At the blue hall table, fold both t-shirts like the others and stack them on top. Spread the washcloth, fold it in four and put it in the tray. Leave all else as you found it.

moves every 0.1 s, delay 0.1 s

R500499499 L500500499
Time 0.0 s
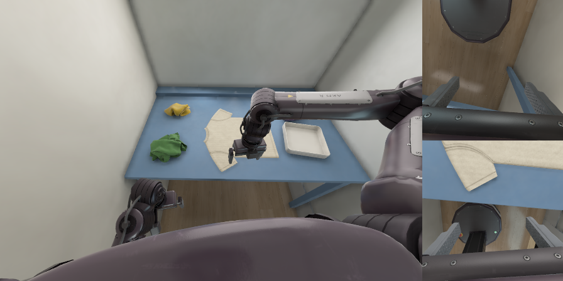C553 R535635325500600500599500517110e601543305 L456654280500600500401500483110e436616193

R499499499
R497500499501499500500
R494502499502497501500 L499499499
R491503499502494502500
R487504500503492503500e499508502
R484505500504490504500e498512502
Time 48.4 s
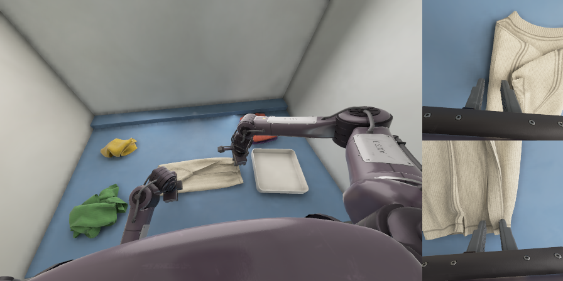C554 R531669338500600503483497598021e591565309 L459667299499600508483492598027e447622207

R501498489485500498500e480496511 L502499487491500499500
R501497491488500498500e481497510 L501499488493500499500
R500497491491500498500e487497506 L500499490495500499500
R500495493e496496502 L499497493
R501493495501500500500e504495499 L499494495500500500500
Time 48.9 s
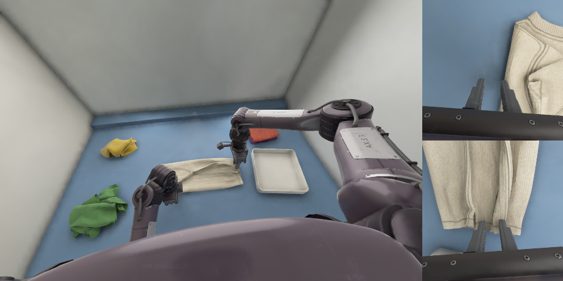C554 R532668334503598479483522596021e583563314 L460667293502600494483506598027e457621208

R501489496504500500500 L499490495502500501500
R501486496505500501500 L500488495503500501500
R500483497505500501500 L499485496
R500481497504500500500 L498483497502500500500
R499479498504500500500 L497480498503499500500
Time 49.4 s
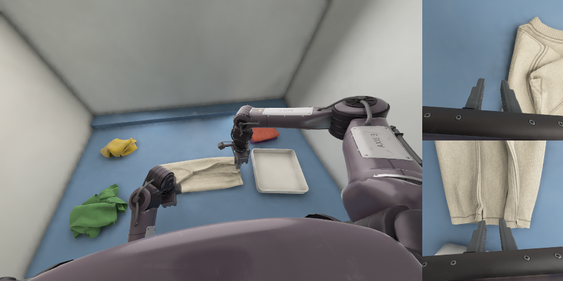C553 R533662332503599484483516597021e588560312 L460661291501600496483504598027e458620206

R499477498504500501500 L497479498
R500482498503500501500 L498484498502500500500
L499492498
R499498499
R499499499
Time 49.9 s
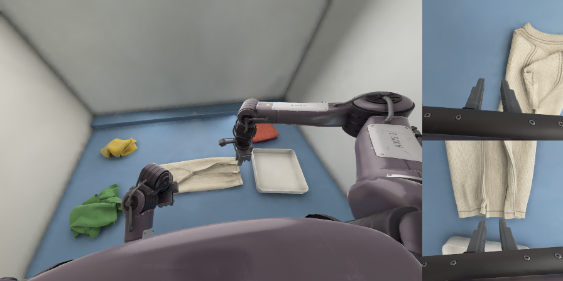C553 R533653332501599490483510598021e593556310 L459653290500600500482500598027e460619205

hold
hold
L499500499
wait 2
L498501501501500501528
L489502511506500501500
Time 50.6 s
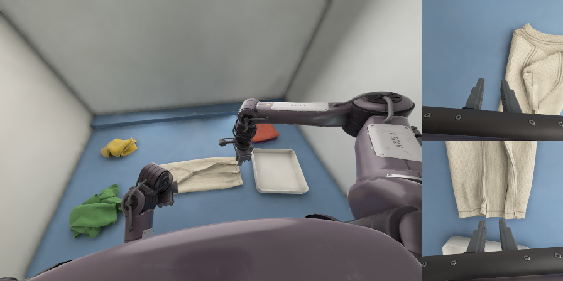C553 R533653331501599490483510598021e593556310 L459653290501600500482500598027e461619205

L478503522511500502500
L473503526514501503500
L473503527515500502500
L473503527515500502500
L473502526515500503500
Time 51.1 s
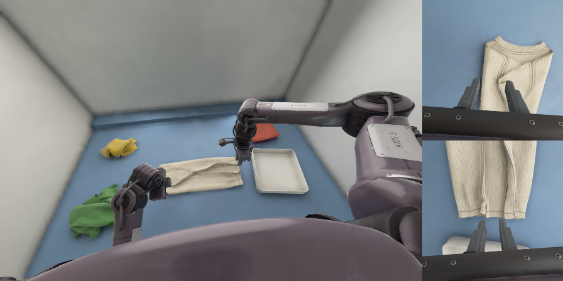C554 R533653331501599490483510598021e593556310 L448655301497598519483480597050e451621205

L473502526515500503500
L475502525514501502500
L485501515509501501500
hold
hold
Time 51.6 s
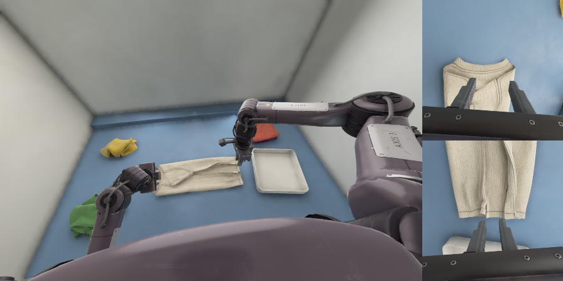C554 R533653331502599490483510598021e593556310 L436656314493590542485457589055e431620205

hold
hold
L499500499
hold
Le489500507
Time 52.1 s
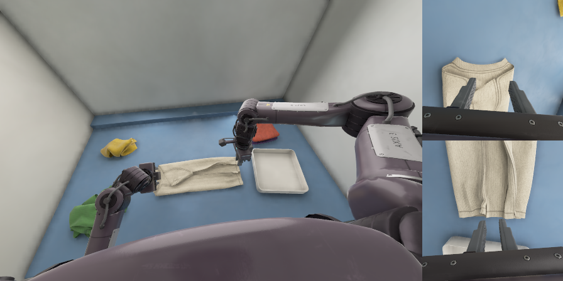C553 R533653331501599490483510598021e593556310 L436656314493590542485457589055e430620204

Le481500512
Le481499514
Le482499514
Le479497515
Le476495516
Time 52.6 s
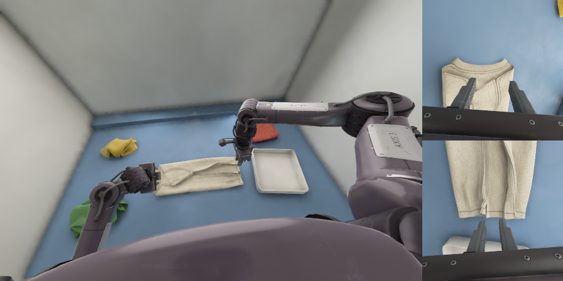C554 R533653331502599490483510598021e593556310 L436656314492590543485457589055e421619209

Le473492518
Le469489519
L500500500e467485520
L500500499500500500500e466481521
Le466477522
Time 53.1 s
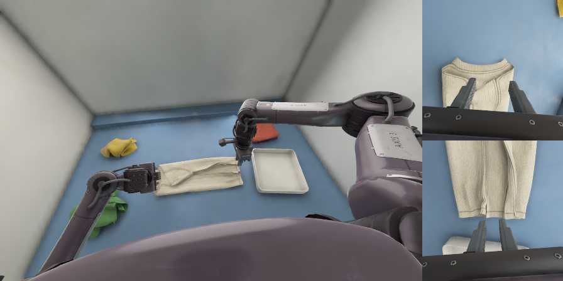C554 R533653331502599490483510598021e593556310 L436656314492590543485457589055e404612218

Le469475523
Le472474523
Le476473522
Le479473521
Le482474521
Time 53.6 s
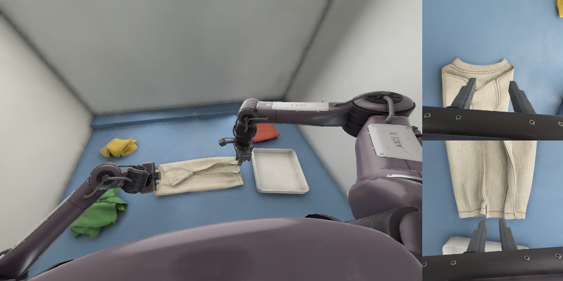C554 R533653331502599490483510598021e593555310 L436656314492590543485457589055e387598229

Le485475520
Le488476519
Le491477519
Le492478518
Le494479517
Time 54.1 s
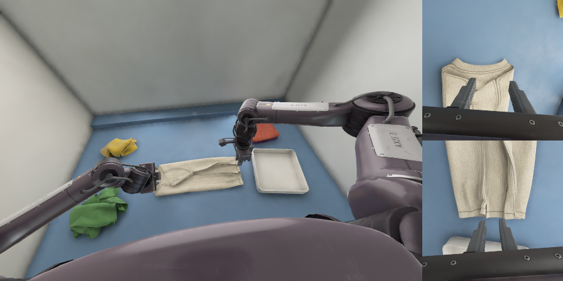C554 R533653331502599490483510598021e593555310 L436656314492590543485457589055e379584239

Le495479517
hold
hold
Le500498504
hold
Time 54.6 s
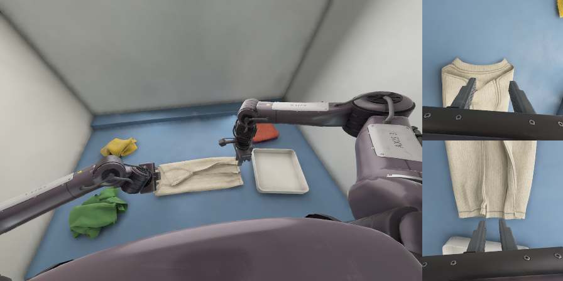C554 R533653331502599490483510598021e593555310 L436656314492590543485457589055e377576245

hold
B500500499
B500500489
B499500473
B499500456
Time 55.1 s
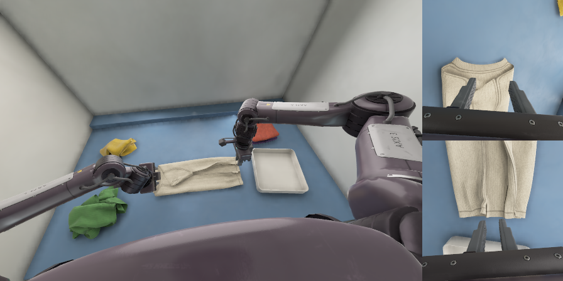C554 R533653331502599490483510598021e594555310 L436656314493590543485457589055e377575245

B499500445
B499500442
B499500447
B499500459
B499500477
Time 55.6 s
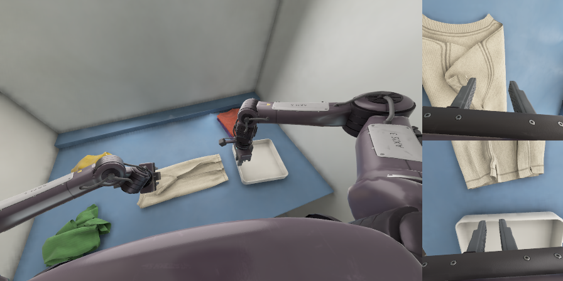C554 R533653331501599490483510598021e593555310 L436656314492590543485457589055e376575245

hold
hold
hold
hold
hold
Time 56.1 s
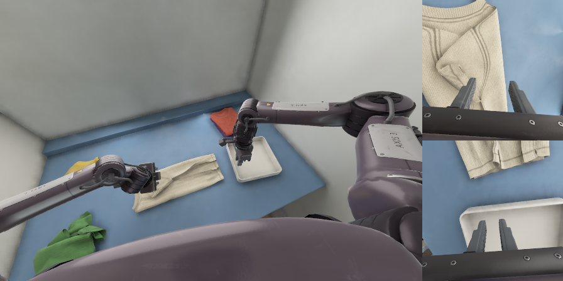C554 R533653331502599490483510598021e594555310 L436656314492590543485457589055e377575245

hold
R498499495502506501520 L510496504497506502497
R495499492505511502500 L518493508494512503497
R495500492506513503500 L522492511493513504500
R495501492506513503500 L522494510493513504500
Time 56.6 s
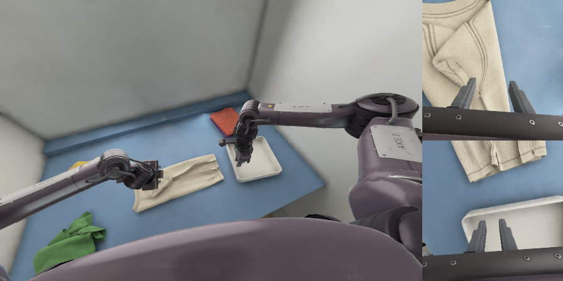C554 R532652330499600493491507599021e596556309 L440655316494592539494460592055e379577251

R494501493505513503500 L522494510493513504500e519500535
R493500492505513502500 L522495510493514504500e520493537
R493500493506514502500 L521496510493514504500e521490536
R492500493506513503500 L521497509493513504500e522488534
R492500493505513503500 L522497509493513504497e524486533
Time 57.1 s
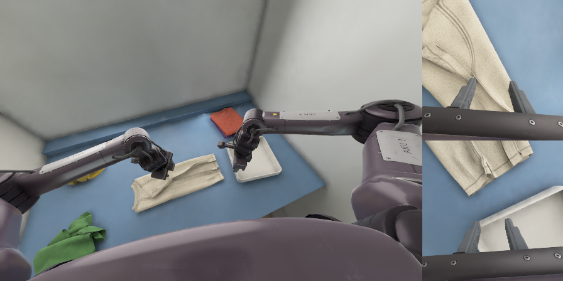C554 R528653326494600505517496599041e599558306 L451652322496596528521474594052e389576270

R492501494505513502500 L522497510493514504500e526486531
R491501494506513502500 L522498510493514504497e527485529
R490500494505513503500 L522499510493513503500e529484527
R490501494503514502500 L522499510494513502497e528485523
R490502494501515502500 L522500510496514501500e526486519
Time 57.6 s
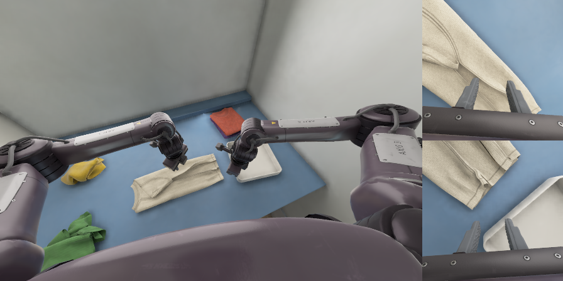C554 R523654323492598516541489590041e599561305 L463651328494599516546489588046e403568286

R489502494499515502500 L523501511497514500500e525485517
R489502494498515502500 L523502511497514499500e525486515
R489503494498515502500 L524504511497515499500e528488514
R488504495498515502500 L524505511497514500500e531490513
R487504496498515502500 L524505511497514500497e532496511
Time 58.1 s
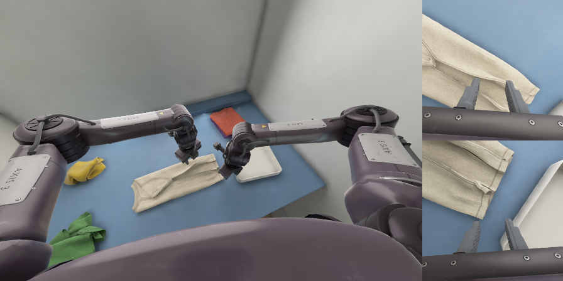C554 R518655320493598517566492575041e593564308 L476653335497600509568495573043e417560295

R486505496498515502500 L523507511497514499497e530501508
R485505496498515502500 L524508511497514499500
R485505496498515502500 L524509511497514499500
R485506497498516502500 L524510510497515499500
R486506497498514502500 L523509510497514500500
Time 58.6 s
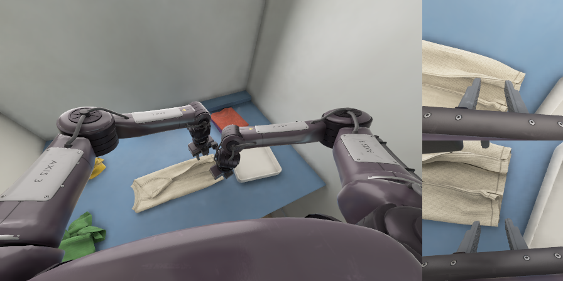C554 R510659318494599515585497553041e585569311 L490658342500600503585499552040e435560300

R491503498499508501500 L514505506499508500500
R497500499500503500500
hold
hold
hold
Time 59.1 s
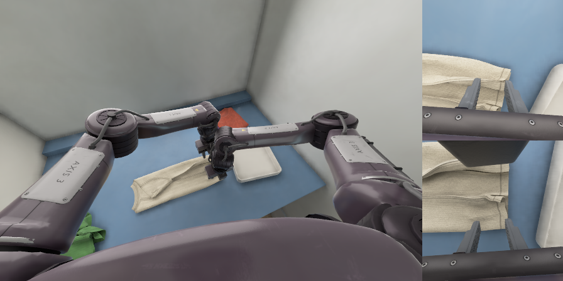C554 R506660318494599514591500540041e580571312 L496660345500600500591500541040e444561300

L500499499
hold
hold
hold
R499507501 L498507500499500500500
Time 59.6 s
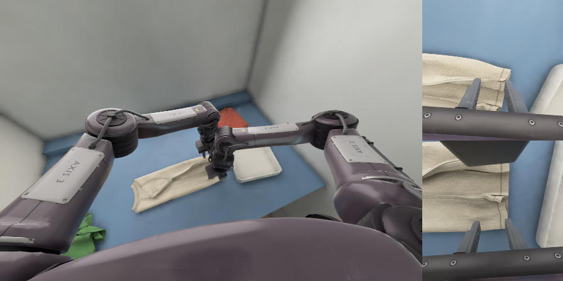C554 R506660318494599514591500541041e581571312 L496660345500600501591500541040e444561300

R500515502 L499515501
R500518503500500501500 L500518501
R500516502 L500516502
R500509501 L499510500
R499503499 L499502499
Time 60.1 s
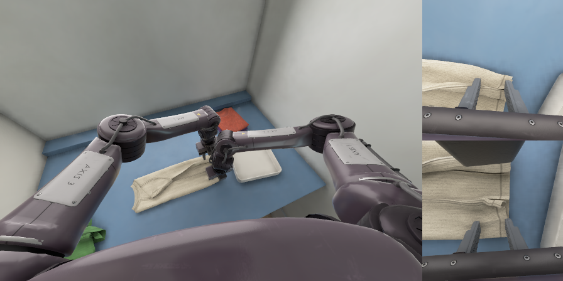C554 R506668319494599514591500541041e581574311 L496668346500600499591500541040e449566299

Re498497502
hold
hold
hold
hold
hold
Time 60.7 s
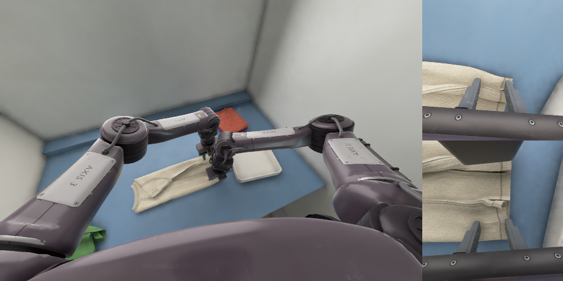C554 R506669319493599514591500541041e580574311 L496668346500600500591500541040e449566299

R499499499
hold
R499499499
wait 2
L499500498
R499500499 L499501498
R499502499 L499502498
R499502499 L499502499
R499502499 L499502499
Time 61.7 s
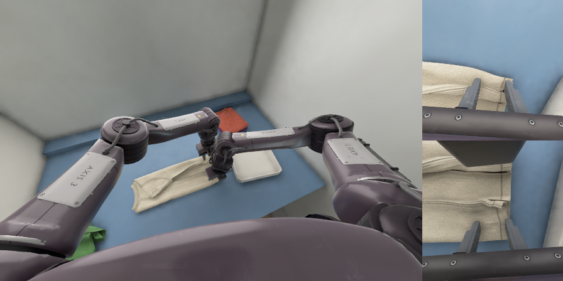C554 R506669320493599514591500541041e580574311 L496669346500600500591500541040e449567299

R499502499 L499502498
R499502499 L499502498
R499501499 L499502498
R499501499
R499502499
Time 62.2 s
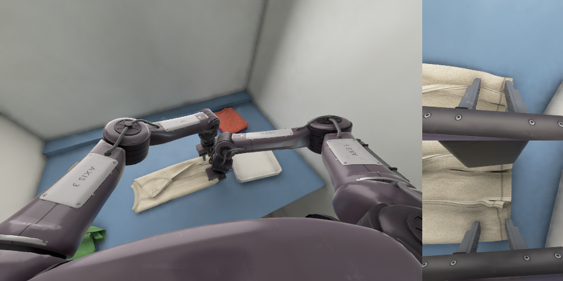C554 R506670320494599514591500541041e580575311 L496670347500600500591500541040e450568299

hold
hold
L499502499
hold
L499501498
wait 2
R499501499500500500497 L499501498500500500497
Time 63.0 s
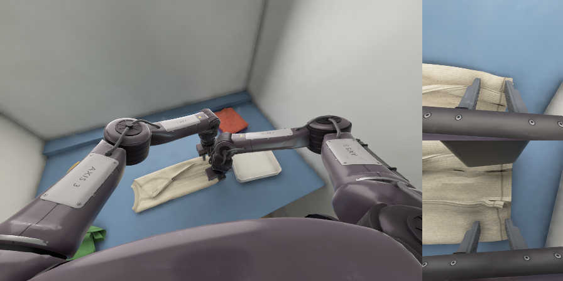C554 R506670320494599514591500541041e580575311 L496670347500600500591500541040e450568299

R499501499500500500508 L499501498500500500508
hold
hold
R500502499500500500497 L500502499500500500497
hold
L499501498
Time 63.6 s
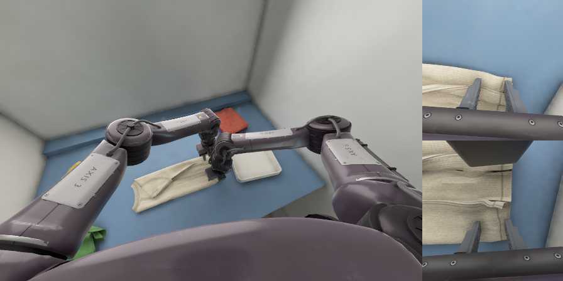C554 R506670320494599514591500541039e580575312 L496671347499600499591501541038e451568299

R500501500500500500497 L499501498501500499508
hold
R500502499500500500497 L500501499500500500497
R500502499
R500502499500500500497
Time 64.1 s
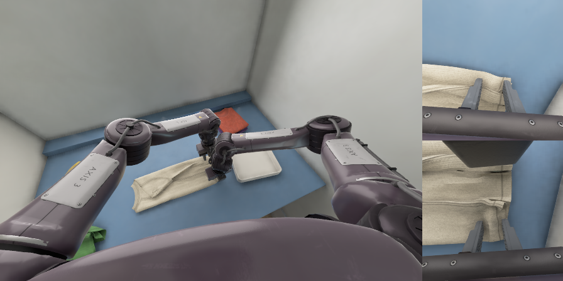C554 R506670320494599514591500541030e580575311 L496670347499600499591501541036e451568299

hold
R500502499500501500497
L499502499500500499497
R500502499500500500497
L499501499501500500497
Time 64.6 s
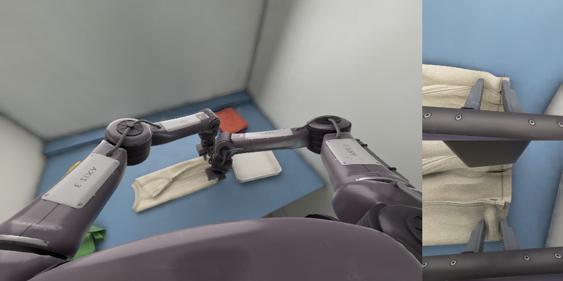C554 R506670320494599514591500541022e580575312 L496671347500600499591501540029e451568299

R500502499500500500497
L500501499500500500497
R500502499500500500497
L500502498500500499497
R500502499500500500497
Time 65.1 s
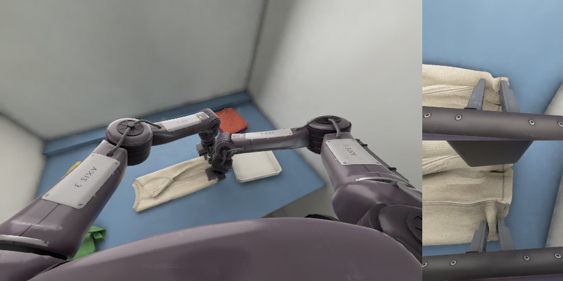C554 R506670320494599514591500541017e580575311 L496670347499600499592501540021e451568299

L499501498501500500497
R500502499500500500497
L500502499500500500497
R500502499500500500497
L500501499500500499497
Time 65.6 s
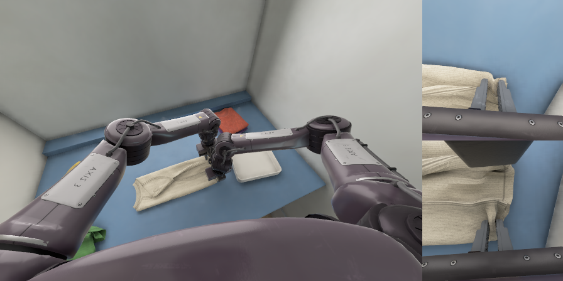C554 R506670320494599514591500541010e580575311 L496670347499600499592501540016e451568299

hold
L500502499501500500497
hold
L500501498500500500497
hold
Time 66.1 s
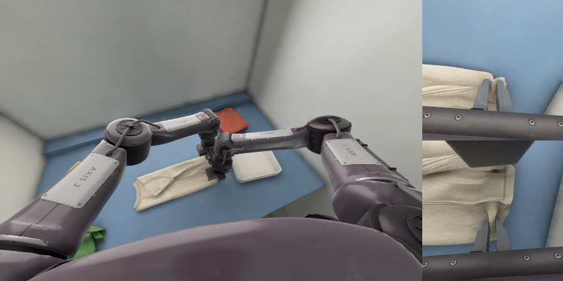C554 R506670320494599514591500541010e580575312 L496670347499600500592501540007e451568299

hold
L499502498
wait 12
R498486498499501502497 L497486497501499498497
R495470497499501504506 L494470496502499497500
R490464496500500504500 L490463496502499497500
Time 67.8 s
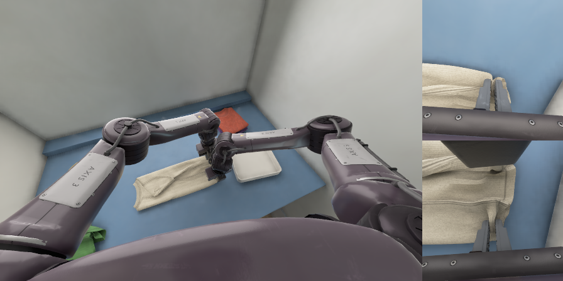C554 R505668320492599514591501541009e580574311 L495668346501600500591500541006e447566299

R487465494500500504500 L487465493501500497500
R483467492500500504500 L483467492501500497500
R480470491500500504497e492489507 L479469491501500497500
R477473490500499504500e488490508 L475472490
R475475490500499504500e484486509 L474475489500500498506
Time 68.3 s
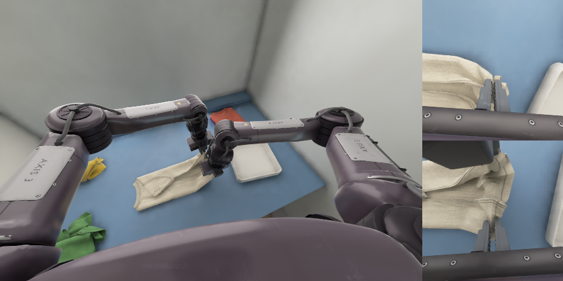C554 R498650316484598513591509541007e581568313 L488650343506600503591493541004e428556299

R472477488500500504506e480481511 L472477488501500497500
R471479487500500504500 L471479488e467482488
R470482486500500504506 L469483487500500498500e470479486
R470485486500500504506 L469485487500500498500
R469487487500499504500 L468487487501500498500
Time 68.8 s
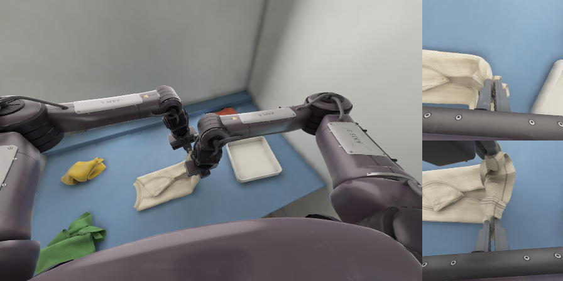C554 R484638310477596513590516541006e570561318 L473638337510599505591489541005e409547292

R468489487500499504500 L467489487501500498500
R467492486500500504500 L467492486501500498500
R467495485500500504500 L467495486501500498500
R468498486499500504500 L466498486501500498500
R468500486499500504500e473503498 L466501486500500498500
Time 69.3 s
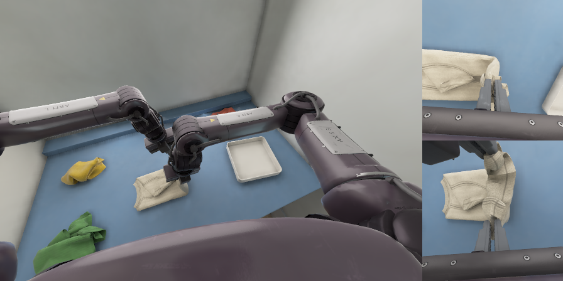C554 R466633303470595513588522542005e555562319 L455633330514599507590484540005e391545279

R468502486499500504500e473503497 L467503486500500498500
R468503486499499503500e474505496 L468503486501500498500e480500471
R470507486499499503500e475511493 L469506486501500498500
R470511486e474515491 L469511487501500498500
R471515487 L470516487501500497500
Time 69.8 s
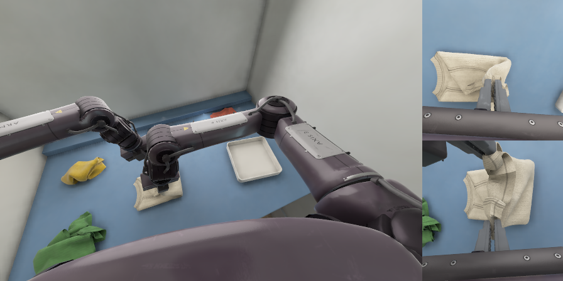C554 R448635296465593510586528542005e540565317 L436635323518598508589480540005e379546262

R473518488500500501500 L472518488
R475521489 L474521489501500498500
R478524489e482525484 L476525490502499497500
R482527491e488534481 L481528491502499497500
R487530493500500501500e494535481 L486530493501500498500
